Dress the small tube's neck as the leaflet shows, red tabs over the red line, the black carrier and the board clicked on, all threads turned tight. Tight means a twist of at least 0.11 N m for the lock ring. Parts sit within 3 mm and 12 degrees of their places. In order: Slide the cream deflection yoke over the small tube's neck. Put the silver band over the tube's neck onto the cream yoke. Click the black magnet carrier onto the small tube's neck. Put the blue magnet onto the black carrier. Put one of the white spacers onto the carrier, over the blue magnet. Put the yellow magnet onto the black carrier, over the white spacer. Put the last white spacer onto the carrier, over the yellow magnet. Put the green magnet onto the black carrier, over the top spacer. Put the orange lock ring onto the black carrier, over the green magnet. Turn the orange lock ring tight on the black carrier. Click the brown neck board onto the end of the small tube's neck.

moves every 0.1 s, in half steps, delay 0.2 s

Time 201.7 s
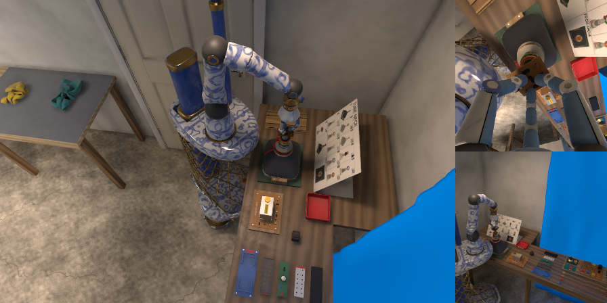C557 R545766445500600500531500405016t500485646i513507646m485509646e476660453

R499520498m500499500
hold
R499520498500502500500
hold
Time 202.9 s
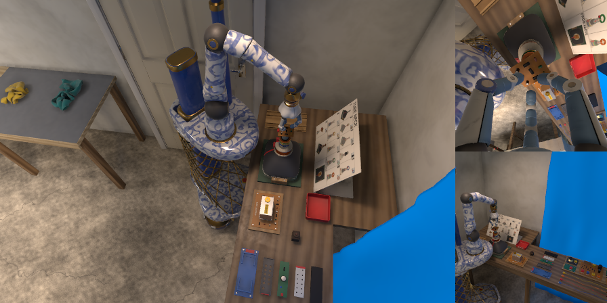C557 R545757444500600500530500405036t500473647i521512647m477513647e477661471

R480462441
R480474437m498501500
R482482447
R487490466
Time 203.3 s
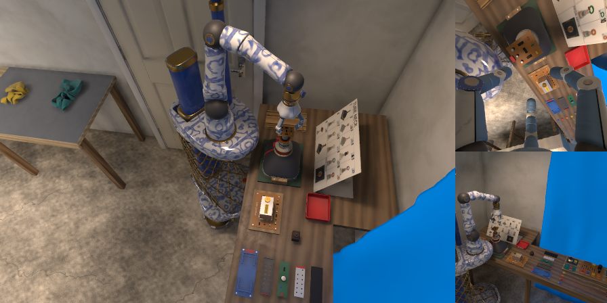C557 R542746434500600501530500405069t500457647i537521646m463522646e476661477

hold
R499500498
hold
hold
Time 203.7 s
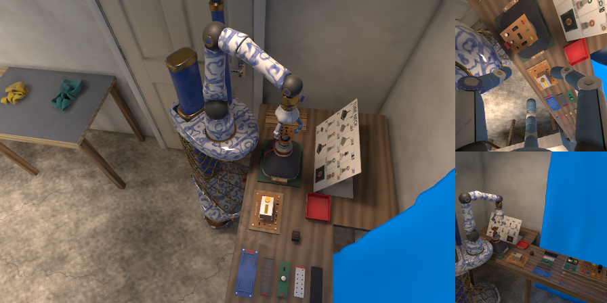C557 R539744428500600501530500405070t500457647i537521646m463522647e476660474

hold
hold
hold
hold
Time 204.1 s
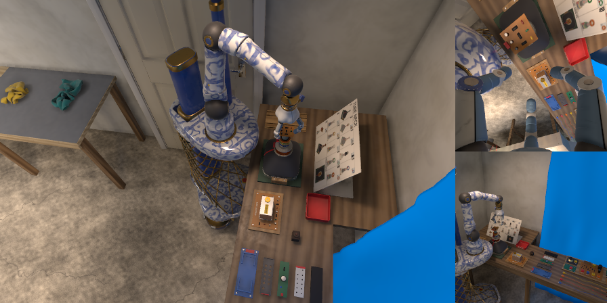C557 R540744428500600500530500405070t500457647i537521646m463522647e476660474

hold
hold
hold
hold
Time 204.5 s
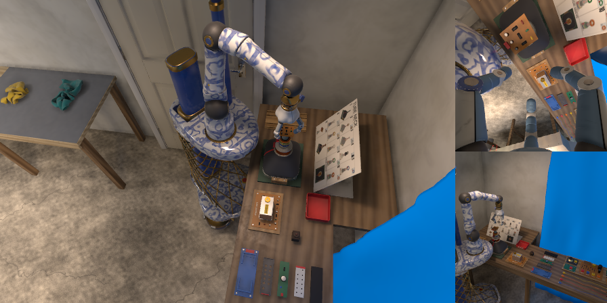C557 R540744428500600500530500405070t500457647i537521646m463522647e476660474

done
